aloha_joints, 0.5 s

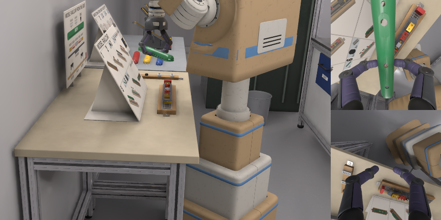R joints 110 17 -106 132 -71 7 53, 267 -150 110, 0 0 -100, -87 50 0, 33, tips 0 -25 146, 0 25 146. L joints 133 15 -114 129 -55 24 -86, 278 142 186, 0 1 -100, -32 -95 0, 30, tips 0 24 129, 0 -23 130. Torso joints 530. Base. Camera -785 1328 548, 61 -72 -34, -75 -66 4
[2.323, 0.259, -1.993, 2.253, -0.964, 0.427, -1.492, 0.24, 0.000, 0.024, 0.129, 0.000, -0.023, 0.130, 1.914, 0.294, -1.850, 2.297, -1.232, 0.115, 0.929, 0.26, 0.000, -0.025, 0.146, 0.000, 0.025, 0.146, 0.530, 0.000, 0.000, 0.000]

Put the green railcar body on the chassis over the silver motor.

[2.036, 0.114, -2.172, 2.218, -0.887, 0.060, -1.964, 0.12, 0.000, 0.015, 0.126, 0.000, -0.010, 0.124, 1.911, 0.294, -1.852, 2.298, -1.231, 0.111, 0.930, 0.26, 0.000, -0.026, 0.146, 0.000, 0.025, 0.146, 0.532, 0.000, 0.000, 0.000]
